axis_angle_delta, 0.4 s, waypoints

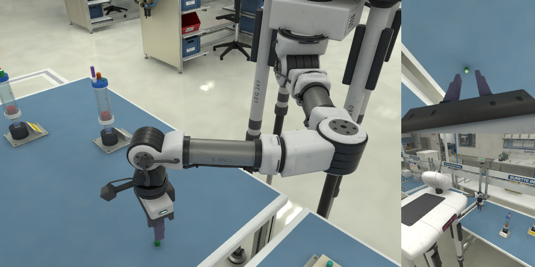R 762 -95 53, -1 0 -100, -46 -89 1, 32. Base. Camera 1116 260 642, -69 -46 -56, -56 83 1

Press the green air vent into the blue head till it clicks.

position: 0.1 0.2 -1.0; rotation: 0.48 -0.71 -0.52 0.2
base: 0.0 0.0 0.0
